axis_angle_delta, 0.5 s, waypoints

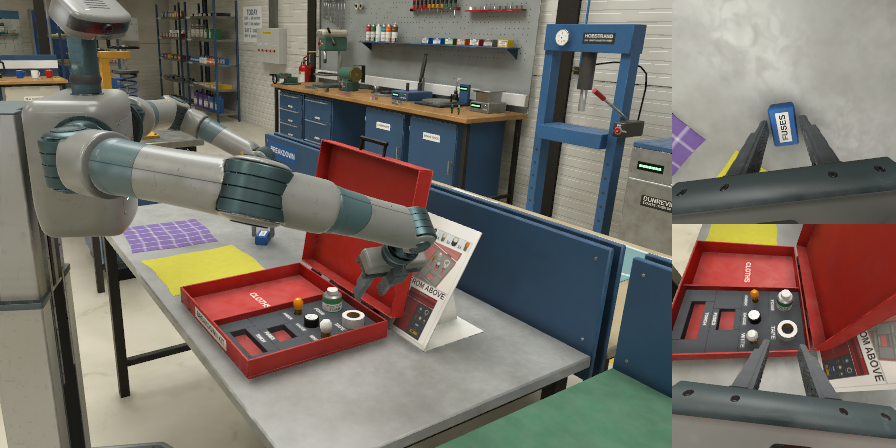R 653 -223 973, -15 64 -76, 97 23 0, 47. L 452 547 854, 0 0 -100, 97 -26 0, 52. Base. Camera 377 -1386 1513, 16 94 -31, 99 -16 2

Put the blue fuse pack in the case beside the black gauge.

right position: 0.0 0.0 0.0
left position: 0.0 0.0 0.0; rotation: 0.17 -0.99 0.01 0.1; gripper: 4.1
base: 0.0 0.0 0.0
